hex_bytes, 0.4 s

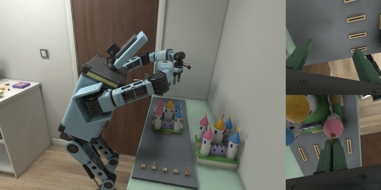R 158 483 1153, 0 100 -2, -99 0 12, 2. L 297 456 1354, 0 100 0, -56 0 -83, 74. Base. Camera 1570, 2 40 92, 100 -5 0

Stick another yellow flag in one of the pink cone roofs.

80A80086E800800800FEE80080080080080080053A800800800
